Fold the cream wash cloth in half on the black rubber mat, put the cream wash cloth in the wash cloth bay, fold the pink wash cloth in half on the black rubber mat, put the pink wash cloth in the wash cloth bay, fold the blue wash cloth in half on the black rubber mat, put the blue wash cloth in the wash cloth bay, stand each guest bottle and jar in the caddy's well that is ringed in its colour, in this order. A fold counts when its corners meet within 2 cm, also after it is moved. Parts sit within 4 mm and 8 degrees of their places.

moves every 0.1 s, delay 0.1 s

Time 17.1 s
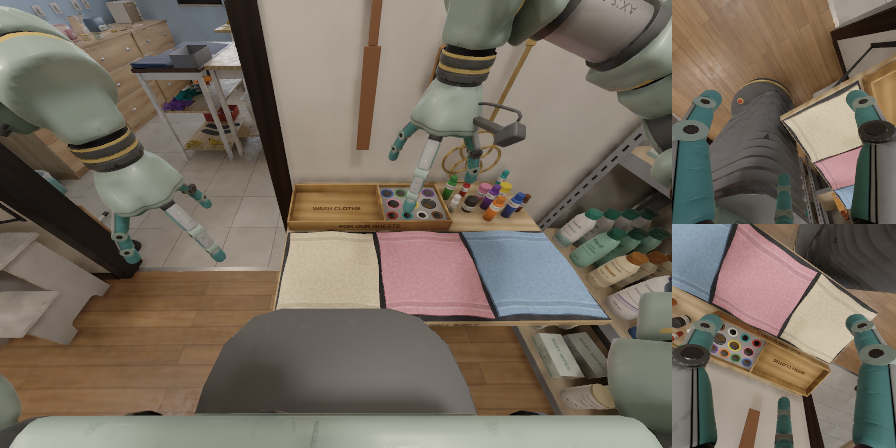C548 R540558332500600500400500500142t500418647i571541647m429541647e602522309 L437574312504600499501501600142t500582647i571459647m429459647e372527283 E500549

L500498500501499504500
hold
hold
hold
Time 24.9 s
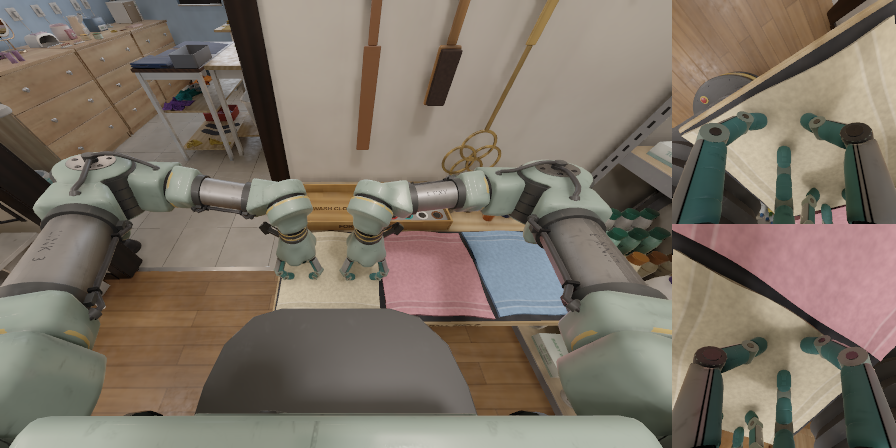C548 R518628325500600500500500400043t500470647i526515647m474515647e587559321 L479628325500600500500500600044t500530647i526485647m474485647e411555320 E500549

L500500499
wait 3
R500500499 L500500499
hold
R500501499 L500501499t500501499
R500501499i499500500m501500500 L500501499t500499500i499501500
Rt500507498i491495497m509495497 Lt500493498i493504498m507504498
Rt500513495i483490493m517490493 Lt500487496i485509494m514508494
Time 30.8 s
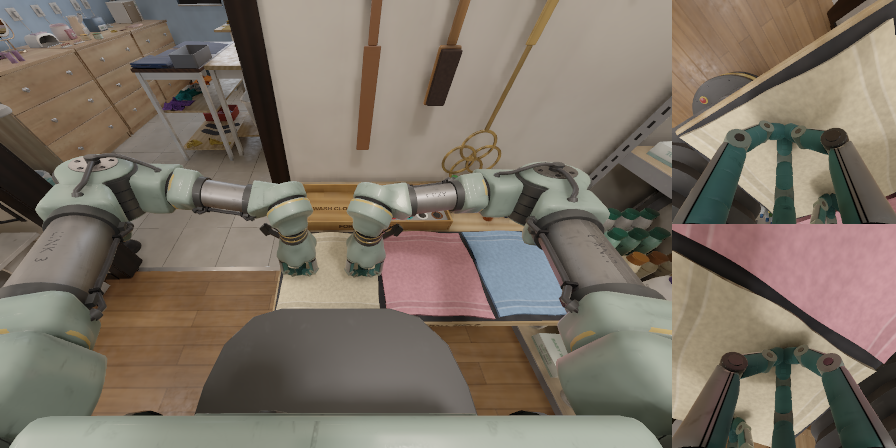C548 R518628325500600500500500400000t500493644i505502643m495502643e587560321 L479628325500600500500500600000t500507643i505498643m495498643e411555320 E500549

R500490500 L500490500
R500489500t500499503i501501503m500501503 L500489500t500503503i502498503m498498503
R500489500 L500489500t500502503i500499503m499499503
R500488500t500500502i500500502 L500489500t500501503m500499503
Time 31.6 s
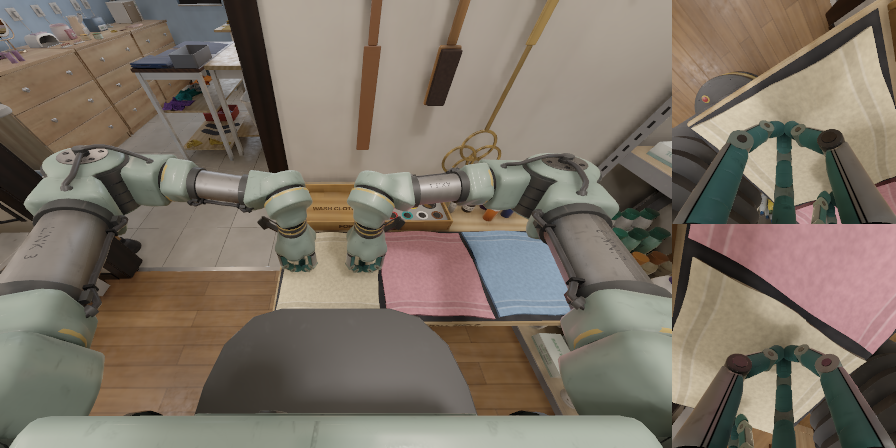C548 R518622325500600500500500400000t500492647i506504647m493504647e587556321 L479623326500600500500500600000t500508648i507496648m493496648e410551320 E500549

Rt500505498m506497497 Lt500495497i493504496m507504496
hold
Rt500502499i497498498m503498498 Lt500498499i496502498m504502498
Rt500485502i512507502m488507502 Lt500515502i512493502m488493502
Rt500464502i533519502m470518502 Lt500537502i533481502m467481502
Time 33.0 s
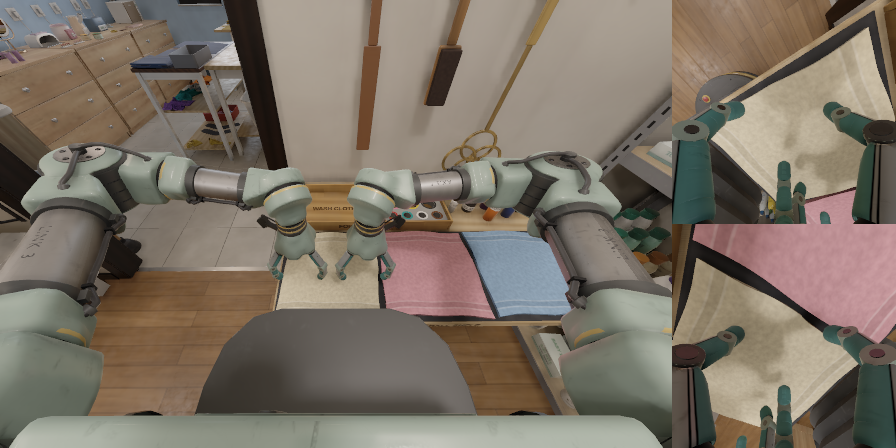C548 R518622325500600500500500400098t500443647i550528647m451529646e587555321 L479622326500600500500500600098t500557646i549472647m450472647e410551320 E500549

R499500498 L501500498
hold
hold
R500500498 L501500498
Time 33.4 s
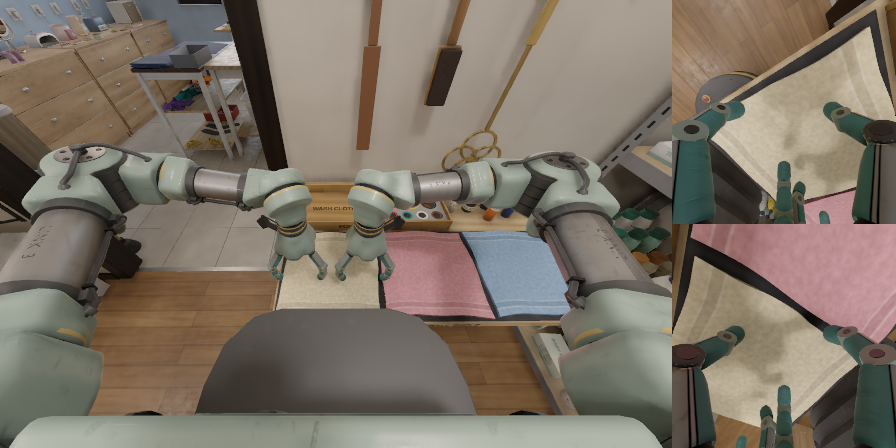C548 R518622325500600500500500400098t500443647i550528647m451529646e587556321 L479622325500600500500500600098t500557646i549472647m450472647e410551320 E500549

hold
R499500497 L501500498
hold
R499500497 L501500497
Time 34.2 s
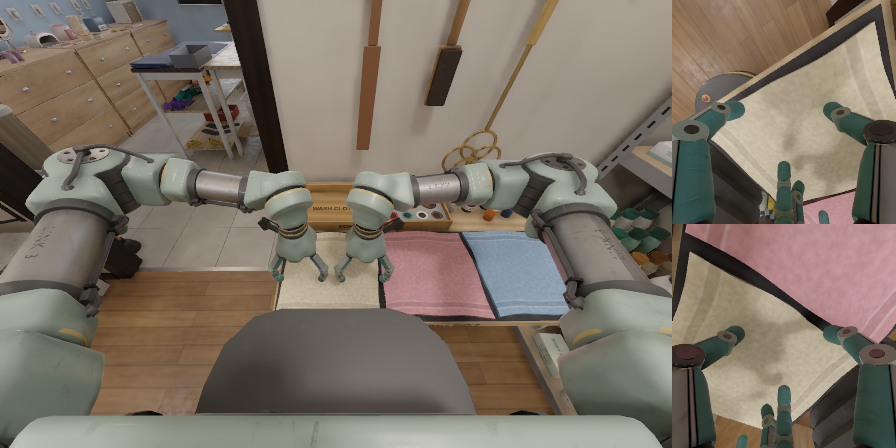C548 R517623324500600500500500400098t500443647i550528647m451529646e586556322 L480623325500600500500500600098t500557646i549472647m450472647e411552320 E500549

R499500498
R499500498 L501500497
R499500498
L501500498
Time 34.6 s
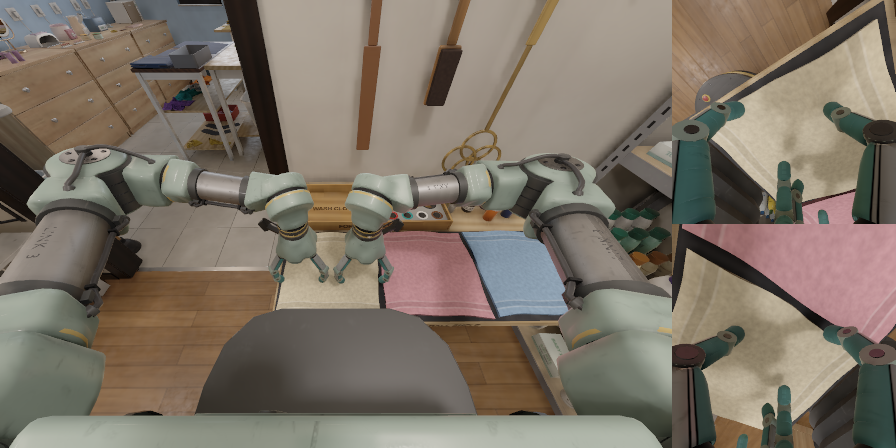C548 R517623324500600500500500400098t500443647i550528647m451529646e586557322 L480623324500600500500500600098t500557646i549472647m450472647e411552320 E500549

R499500497 L501500498
hold
L501500498
R500500498
R500500498 L501500497
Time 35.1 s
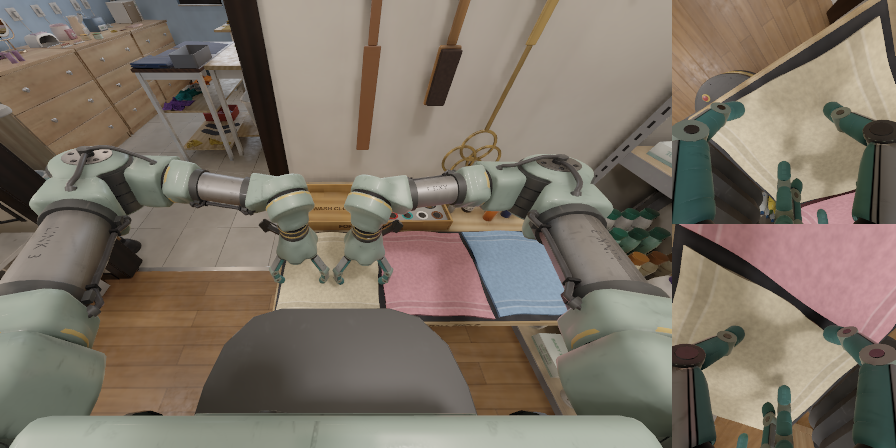C548 R517624323500600500500500400098t500443647i550528647m451529646e586557322 L480624324500600500500500600098t500557646i549472647m450472647e411553320 E500549

R499500498
hold
R499499498
L500499498
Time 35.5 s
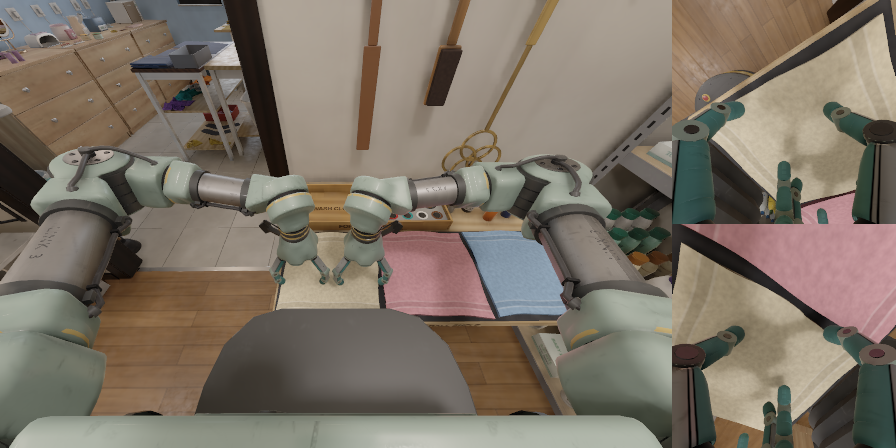C548 R516624323500600500500500400098t500443647i550528647m451529646e586557322 L480624323500600500500500600098t500557646i549472647m450472647e412553320 E500549

R500499498
R500501498 L501500498
R500504498 L500504499
R500507499 L500507499
R500508499 L500509499
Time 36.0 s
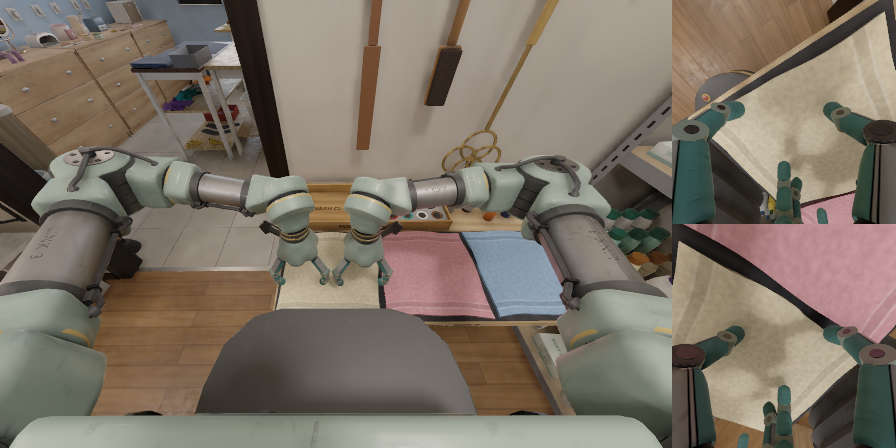C548 R516625323500600500500500400098t500443647i550528647m451529646e585558322 L481625323500600500500500600098t500557646i549472647m450472647e412554320 E500549

R500508500 L500508499
R500507499 L500507499
R500506499 L500506499
R500505499 L500505499
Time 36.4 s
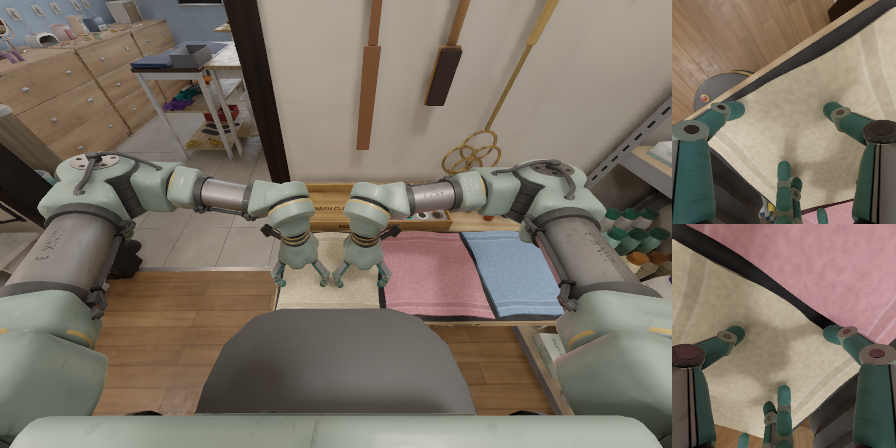C548 R516627323500600500500500400098t500443647i550528647m451529646e585560322 L480627323500600500500500600098t500557646i549472647m450472647e412555320 E500549

R500504499
L500502499
hold
hold
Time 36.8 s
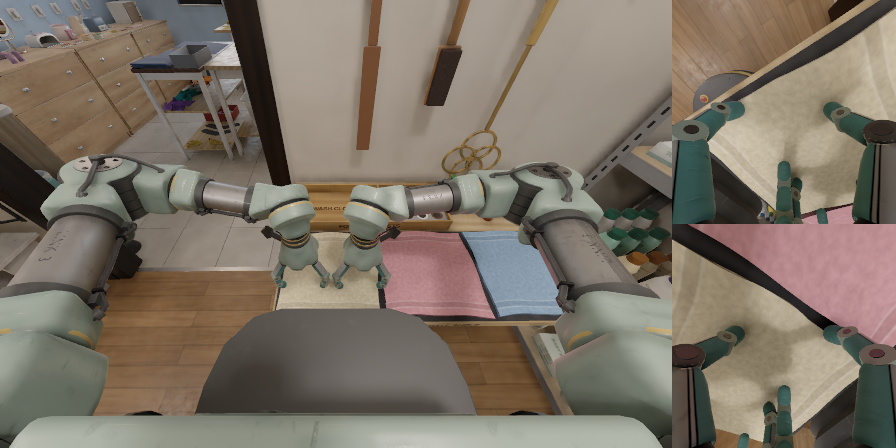C548 R516629323500600500500500400098t500443647i549528647m451529646e585560322 L480628323500600500500500600098t500557646i550472647m451472647e412556320 E500549

hold
Rt500502500i498499500m503498501 Lt500497500i498501500m502501500
Rt500510500i488493500m513492500 Lt500489500i488506500m512507500
Rt500518499i478488498m522487498 Lt500482499i479512498m521512498
Rt500521498i475486496m527484496 Lt500480498i475514496m526515496
Rt500524495i474485492m531482492 L500501500t500478496i472516493m530517493
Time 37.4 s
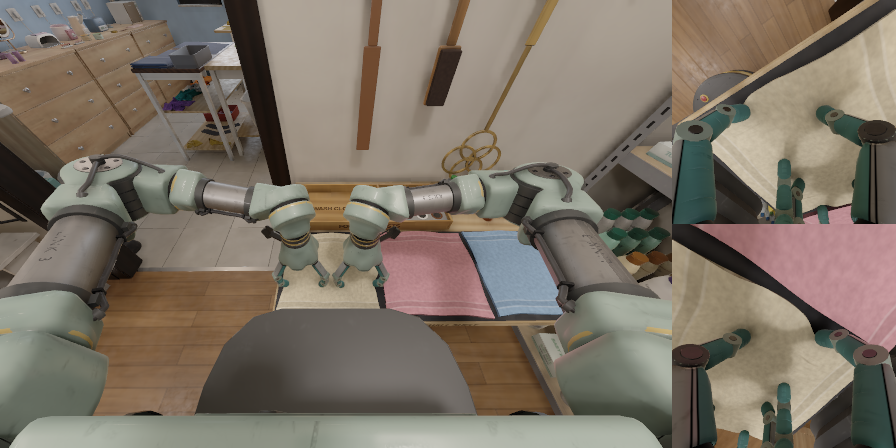C548 R516629323500600500500500400066t500457646i532519646m463522646e585561322 L480629323500600500500500600066t500542646i535480646m464480646e412556320 E500549

Rt500517497i485491496m521488495 Lt500484497i483510496m518510496
Rt500510499i494497500m508495499 Lt500490499i493504499m507504499
Rt500504501i501501503m499500503 Lt500496501i500500502m499499502
Rt500501501i503502502m497502503 Li502498502
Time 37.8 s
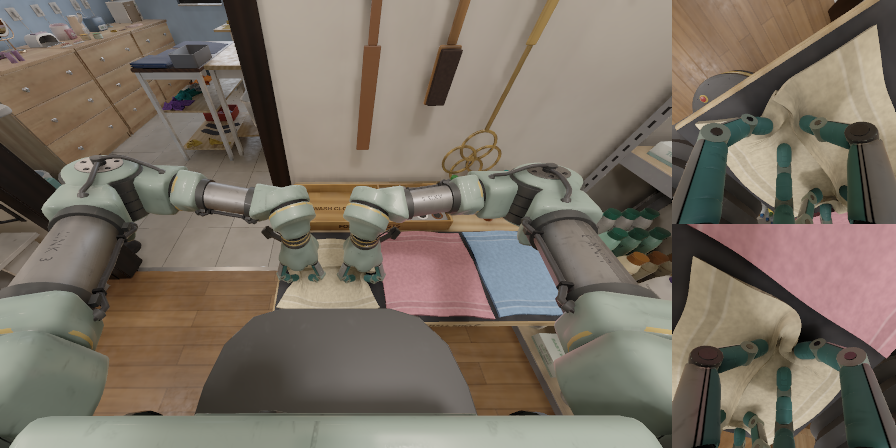C548 R516629323500600500500500400032t500472644i519511643m482510642e585561321 L480629323500600500500500600033t500528644i520488643m481489642e412556320 E500549

Rt500494502i509505503m490506504 Lt500507502i509495503m491494503
Rt500484502i518510503m481511503 Lt500517502i518490503m482490503
Rt500479502i521512503m477513503 Lt500521502i521488503m479488503
Rt500479501i516509501m478513502 Lt500520501i520488502m480489502
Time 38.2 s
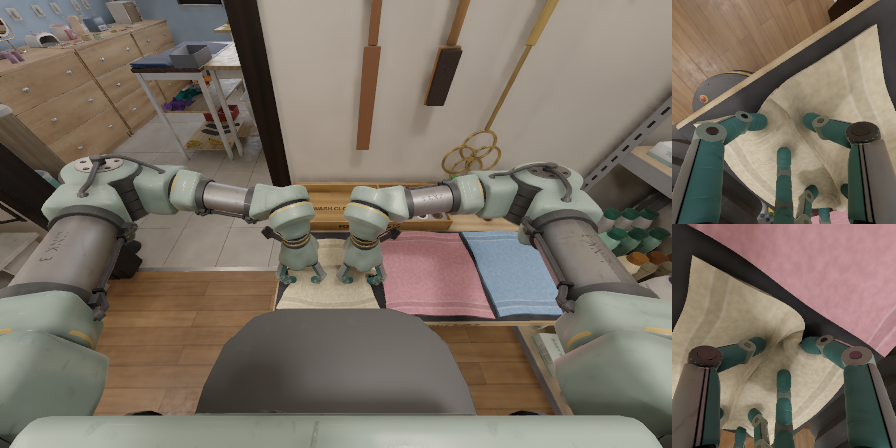C548 R516629323500600500500500400058t500462646i534520647m471517645e585561322 L481629323500600500500500600059t500540646i532482646m468482645e412556320 E500549

Rt500483500m480512501 Lt500515500i517490501m483490501
Rt500488500m482511501 Lt500511500i514492500m485491500
Rt500490500m482511500 Li512494500m489494500
Rm484509500 Lm491495500
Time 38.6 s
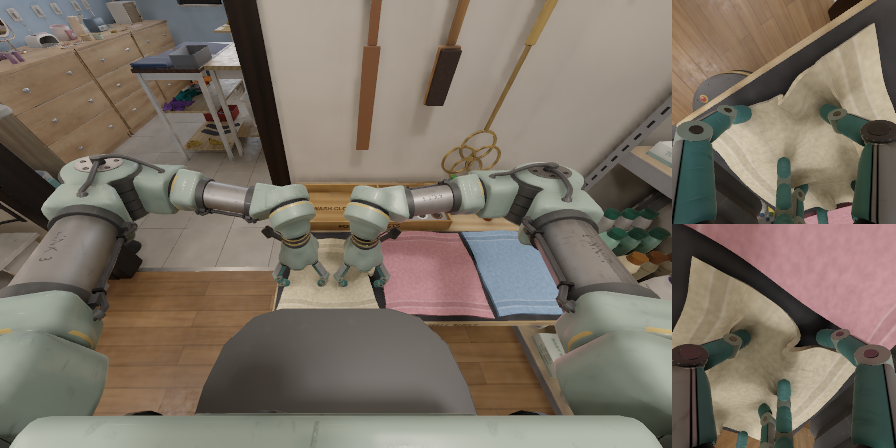C548 R516629323500600500500500400083t500450646i543525647m458524646e585561322 L481629323500600500500500600089t500554646i544474646m454473646e412556320 E500549

Lt500497500i496502500m504502500
Rm492505500 Lt500484499i478513497m520512498
Rt500504500i493496499m506497500 Lt500472495i462522490m535520491
Rt500511500i486492498m515492499 Lt500467492i460523485m539523485
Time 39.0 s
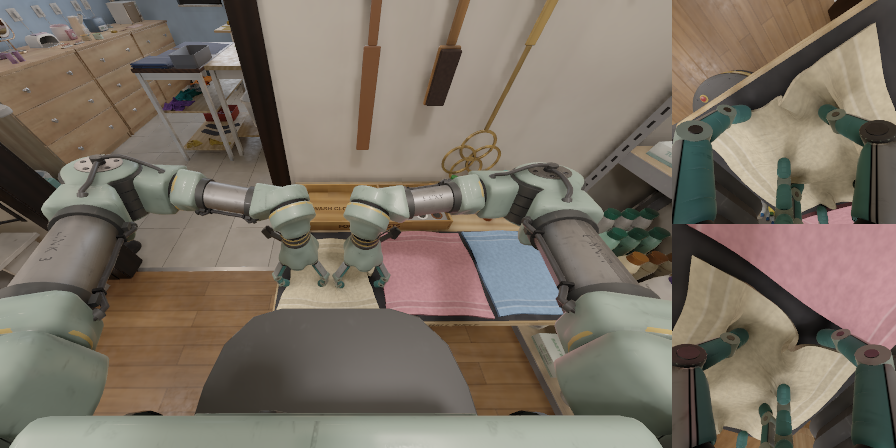C548 R516629323500600500500500400086t500448646i542524646m454526646e585561322 L481629323500600500500500600059t500542646i530483644m468481645e412556320 E500549

Rt500516498i481489496m521488497 Lt500476493i474515490m527516489
Rt500513499i487493498m518490498 Lt500489499i492504500m508505499
R501501499i494497499m511493499 Lt500497502i501499505m499499505
R501500499500500500500t500500501i504502502m500500501 Lt500508504i511493507m489493507
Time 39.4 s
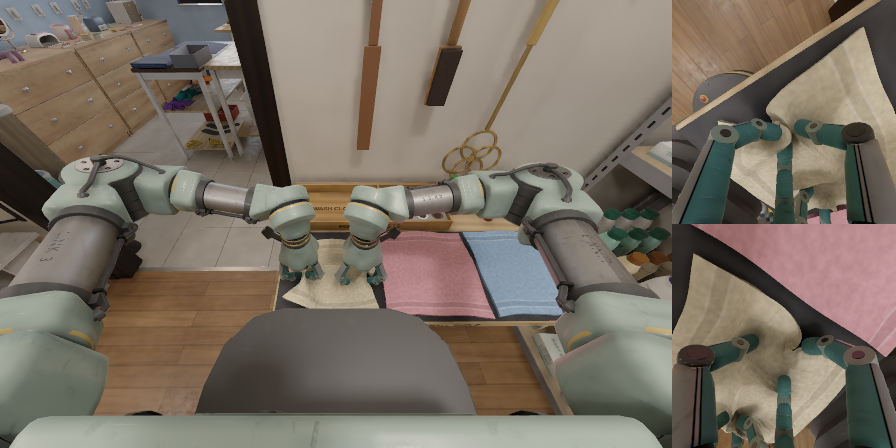C548 R516629323500600500500500400052t500461645i525515644m471517644e586561322 L481629323500600500500500600014t500520642i511494639m489494639e412556320 E500549

Rt500494501i512507502m491505502 Lt500521504i524486507m477486507
Rt500492501i515508502m488507502 Lt500525504i529483506m472484506
Rt500491501m487507502 Lt500526503i518489503m481489504
Rt500491501m488507502 Lt500527502i485508496m514508497
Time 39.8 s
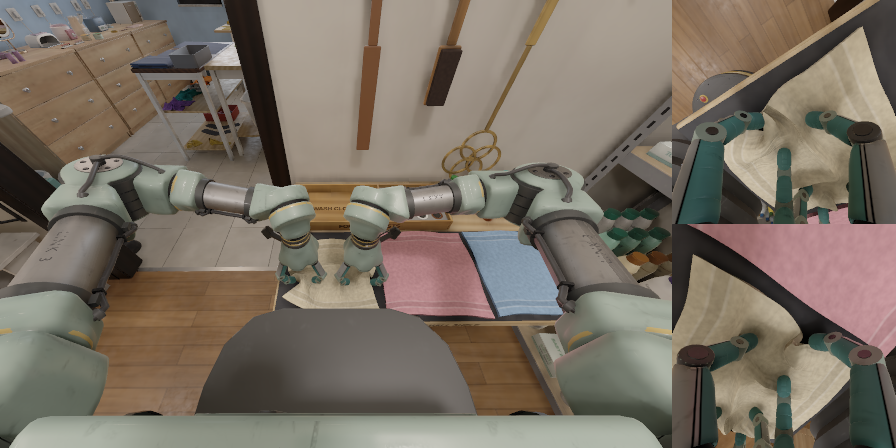C548 R516629323500600500500500400069t500457646i538522646m465520645e586561322 L481629323500600500500500600063t500542647i533480647m467481646e412556320 E500549

Rm488507502 Lt500508502i467520487m532518488
Rt500493501m488507502 Lt500488499i457526476m543524477
Rm488507501 Lt500483497i471517484m530517483
Rm488507501 Lt500488497i485507496m515507496
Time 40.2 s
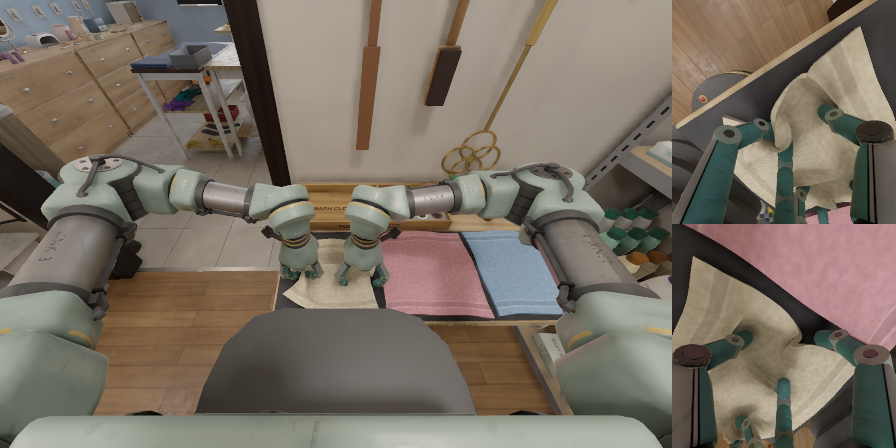C548 R516629323500600500500500400076t500452647i541523646m462522646e586561322 L481629324500600501500499600025t500544647i508502637m491502637e412556321 E500549

Rt500499501i498499501m493504501 Lt500496498i487501501m513501501
Rt500504500i493496500m506497500 Lt500501500i494496503m506496503
Rt500513498i484491497m517490497 Lt500503501i512486505m489486505
Rt500521495i476486493m526485492 Lt500504501i527478504m474478503
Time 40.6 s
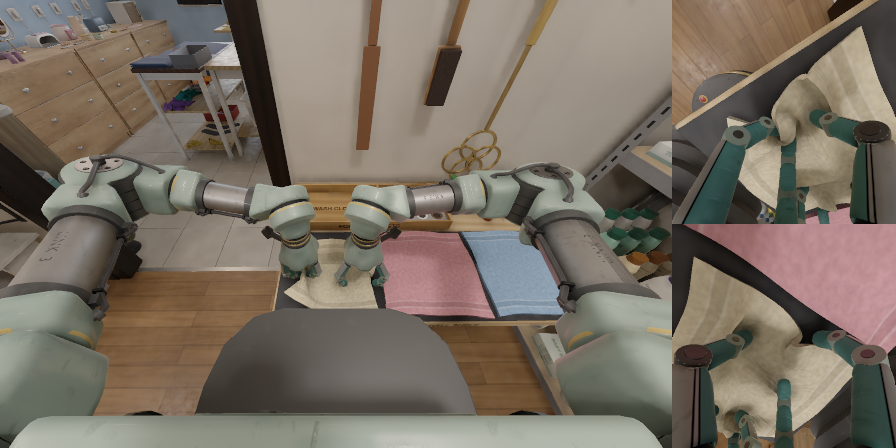C548 R516628323500600500500500400069t500455647i534520646m463522646e586561322 L480629323500600500500500600026t500541646i510498644m489498645e412556320 E500549

Rt500518496i482490495m523486493 Lt500504501i530478502m471479502
Rt500511498i491495498m512493497 Lt500504501i523486501m471481500
Rt500503501i500500502m501499502 Lt500505501i511494499m476485499
Ri503502503m497502504 Lm481488499
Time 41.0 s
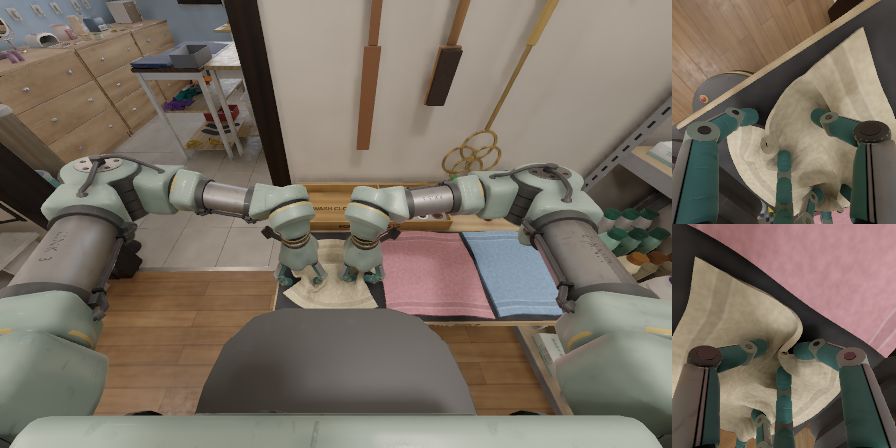C548 R516629323500600500500500400030t500471644i518511642m484510641e586561322 L480629323500600500500500600070t500543646i538478647m463479645e412556320 E500549

Rt500500501 Lt500502501i499500500m491494500
Rt500498501i505503502m495503502 Lt500495499i492504499m511506500
Rt500492502i510506503m488507503 Lt500486497i482510496m524514497
Rt500488502i515508502m483510503 Lt500478494i473516491m534520492
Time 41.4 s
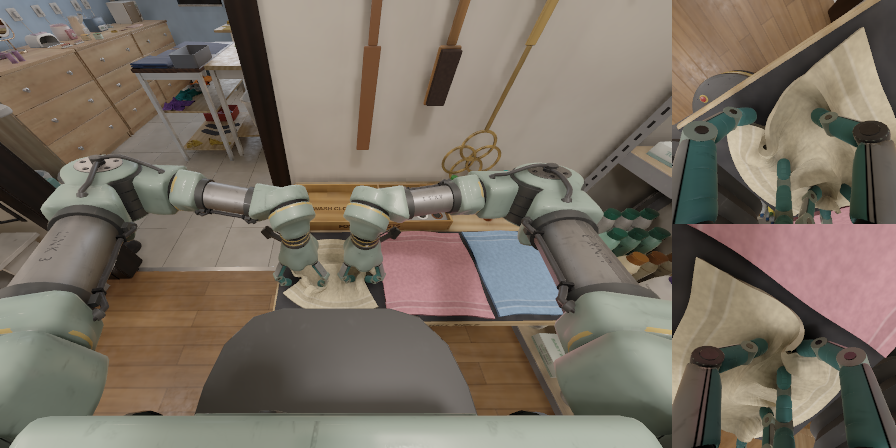C548 R516629323500600500500500400038t500470645i524514645m480512644e586561322 L481629323500600500500500600063t500539646i532481646m464479645e412556320 E500549

Rt500487502i513507502m483510503
Rt500487501m483510502 Lt500490498i490506497m512508497
Rt500488501m485509501 Lt500498502i501500503m500500503
Rt500490501i502501500m486508501 Lt500501503i505497505m495497505
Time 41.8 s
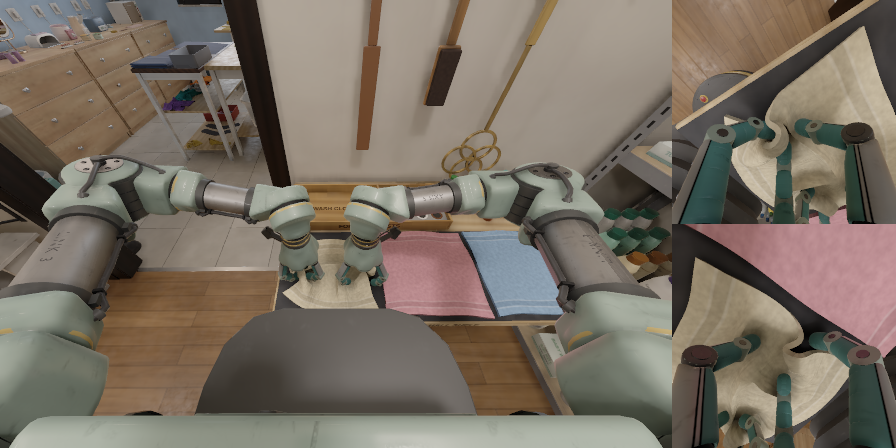C548 R516629323500600500500500400064t500459646i536521647m467519646e586561322 L480629323500600500500500600019t500522642i514492640m487492640e412556320 E500549

Rt500497501i499499499m492504501 Lt500502503i505497504m495497504
Rt500504500i493496498m505497500 Lt500504502i506496503m494497503
Rt500513498i484491496m516491497 Lt500511502i511493503m488493503
Rt500520495i477487492m524486493 Lt500516502i515491503m484491503
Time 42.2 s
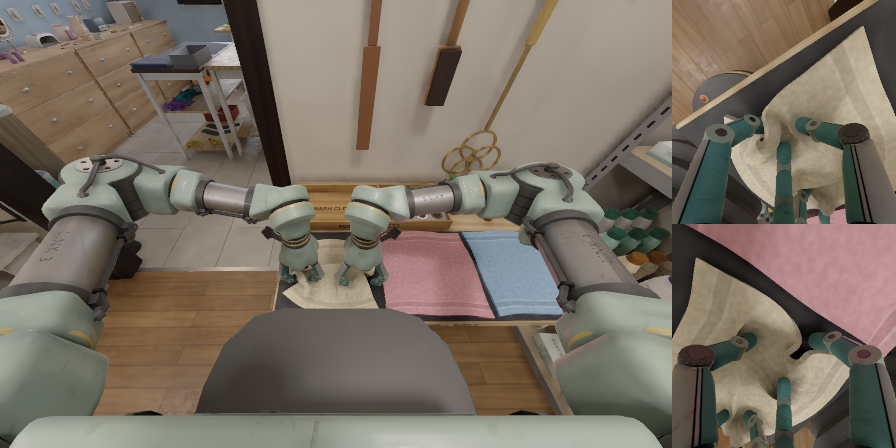C548 R516629323500600500500500400059t500460646i530517645m467519646e586561322 L480629323500600500500500600032t500525645i521488645m480489644e412556320 E500549

Ri482490494 Lt500516502i514492502m484491502
Rt500509498i492495498m510494497 Lt500514502m486491502
Rt500502502i501501503m500500503 Lt500511501m487492501
Rt500499502i504503504m496502504 Lt500509501m489493501
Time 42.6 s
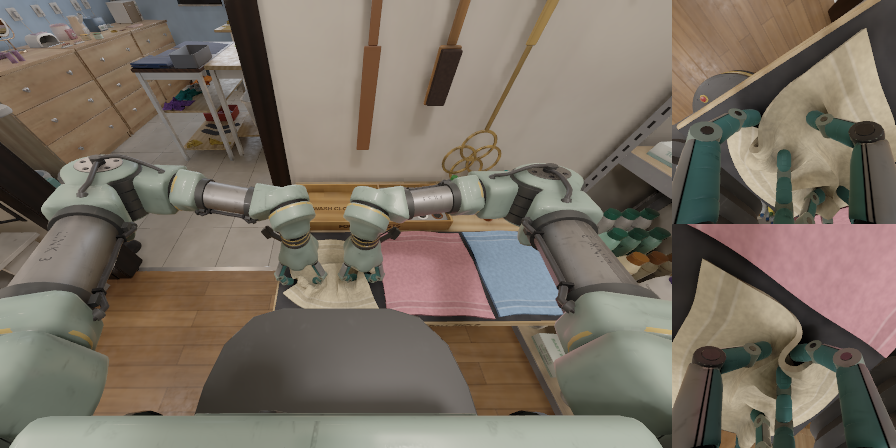C548 R516629323500600500500500400023t500476643i515509641m486508641e586561322 L481629323500600500500500600061t500539646i534480647m468481646e412556320 E500549

R500499499t500499502i504502503m496502504 Lt500503501i499501500m495497501
Rt500496501i505503502m495503502 Lt500494499i492505498m507504499
Rt500491502i509505502m490506503 Lt500483497i481511494m520512495
Rt500487502i513508502m485509503 Lt500474492i471517487m531518487
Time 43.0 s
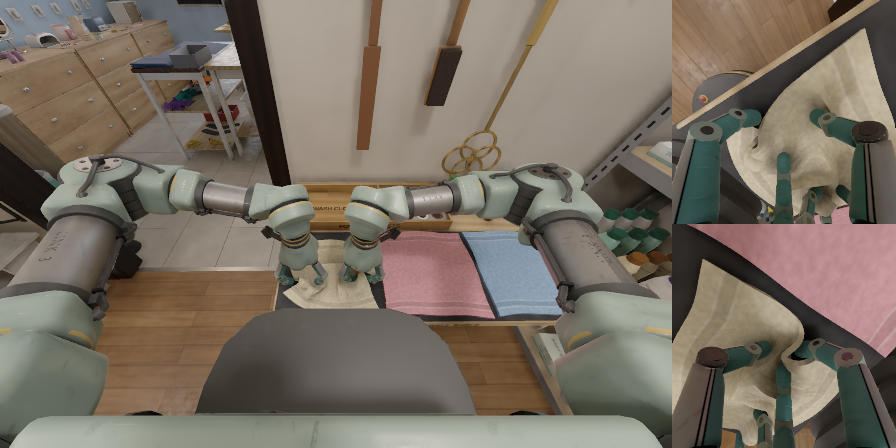C548 R516629323500600500500500400031t500474644i521512645m482510644e586561322 L481629323500600500500500600052t500536646i527484645m470483645e412556320 E500549

Rt500488502i512507502m485509503 Lt500477492i475514488m528516488
Rt500489502m485509502 Lt500488497i489506496m512507496
Rt500491502m486508502 Lt500499502i502499504m498499504
Rt500492502m486508502 Lt500505505i505496506m495496506
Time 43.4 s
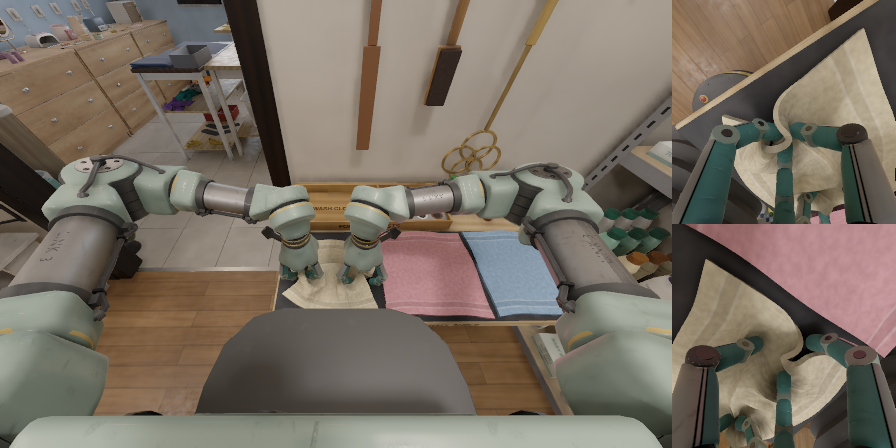C548 R516629323500600500500500400054t500465646i532519647m472516645e585561322 L480629323500600500500500600008t500515641i510495639m491496638e412556320 E500549

Rt500496501i498499500m492505502 Lm495496505
Rt500502500i494497499m504498500 Lt500504502i506496504m494496504
Rt500509498i487492496m514493497 Lt500533506i500500501m500500501
Rt500515496i481489493m522488493 Lt500522504i479512492m520512492
